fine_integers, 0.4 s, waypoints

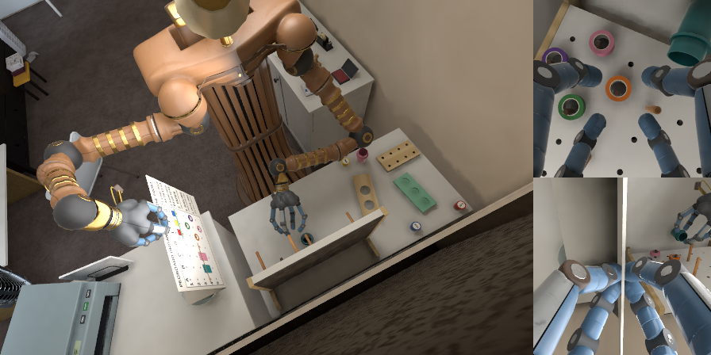R 440 -496 1351, 1 21 -98, 75 65 15, 3, tips 0 -11 178, 12 0 178, 1 12 178, -11 -1 178. L 559 -128 940, 80 -32 -51, -35 44 -83, 65, tips 0 43 179, 43 0 179, 0 -43 179, -43 0 179. Base. Camera 854 -187 2141, -43 7 -90, 48 86 -17
43963,-49608,135063,-12482,-27795,-3087,290,0,-1091,17833,1240,4,17829,52,1159,17849,-1074,-53,17814,55856,-12846,93988,-9904,20379,-9585,6545,0,4253,17891,4263,-29,17912,-30,-4252,17876,-4281,-19,17895,0,0,0

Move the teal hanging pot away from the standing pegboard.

43982,-49599,135163,-12329,-27867,-3022,0,0,445,16835,-557,-988,16695,-849,-711,16652,1063,460,16376,54868,-9242,90677,-8457,24678,-6576,6545,0,4236,17842,4227,-30,17913,-34,-4247,17880,-4289,-20,17890,-3,-7,-3
